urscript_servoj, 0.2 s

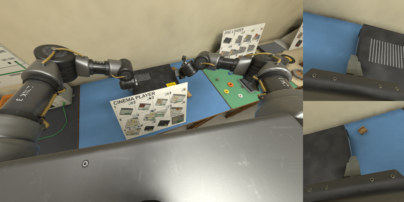R joints 69 45 -91 95 -43 -37 -63, 635 -291 106, 57 6 -82, 11 -99 1, 0. L joints 83 5 -114 89 -68 -42 3, 594 72 106, 57 8 -82, 12 -99 -2, 0. Torso joints 874. Base. Camera 115 -11 702, 47 -8 -88, -17 -99 0
servoj([1.2111, 0.7787, -1.5964, 1.6563, -0.7524, -0.6414, -1.0945]) # right
rq_move(255) # right
servoj([1.4513, 0.0796, -1.9838, 1.5617, -1.1877, -0.7291, 0.0439]) # left
rq_move(255) # left
set_torso([0.874])
set_base([0.000, 0.000, 0.0000])

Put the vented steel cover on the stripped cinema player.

servoj([1.2040, 0.7759, -1.5967, 1.6523, -0.7348, -0.6341, -1.1062]) # right
servoj([1.4446, 0.0744, -1.9847, 1.5562, -1.1734, -0.7370, 0.0389]) # left
set_base([0.000, 0.000, -0.0001])
